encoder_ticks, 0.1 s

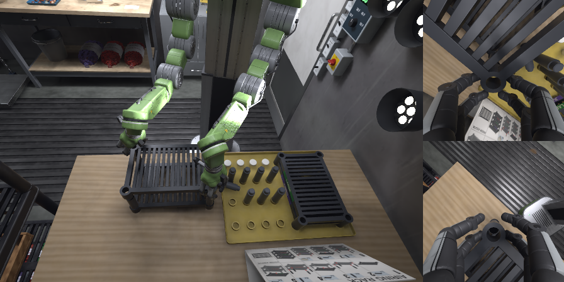R joints 5 9 51 44 97 148 -41, 529 -325 186, -20 -34 -92, -86 52 -1, 28, tips 18 -22 146, 18 22 146, -18 25 147, -18 -25 147. L joints -17 38 29 28 30 -114 23, 659 55 180, 8 11 -99, -86 52 -1, 36, tips 18 26 147, 18 -27 147, -18 -16 145, -18 16 145. Torso joints 832. Base. Camera 1022 53 947, -61 -5 -79, -17 98 7
2103,2155,2626,2549,3154,3733,1581,28,18,-22,146,18,22,146,-18,25,147,-18,-25,147,1855,2486,2381,2369,2394,747,2311,36,18,26,147,18,-27,147,-18,-16,145,-18,16,145,832,0,0,2048

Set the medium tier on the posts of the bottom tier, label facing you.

2104,2152,2611,2562,3167,3720,1593,29,18,-23,146,18,22,147,-18,-13,129,-18,13,129,1854,2483,2374,2370,2388,759,2306,21,18,19,145,17,-16,144,-18,-17,145,-18,17,145,832,0,0,2048
